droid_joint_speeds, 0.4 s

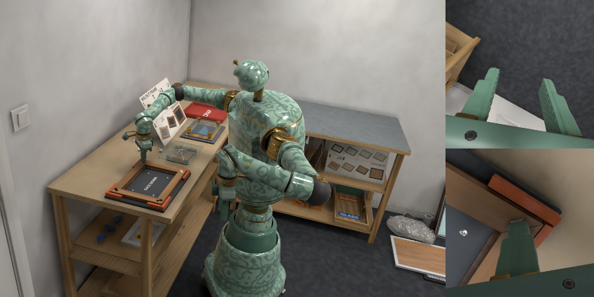R joints 96 49 -103 94 -119 90 10, 511 -277 45, -1 0 -100, 16 -99 0, 0. L joints 105 86 -82 121 143 -127 67, 370 410 209, 1 0 -100, 25 97 0, 46. Torso joints 304. Base. Camera 800 1341 978, -36 -81 -46, -93 35 9

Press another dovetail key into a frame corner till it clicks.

[0.05, 0.04, 0.01, 0.06, -0.01, 0.04, 0.02, 1.00, 0.01, 0.01, 0.00, 0.01, 0.01, 0.00, 0.00, 0.58, -0.001, 0.000, 0.000, 0.000]
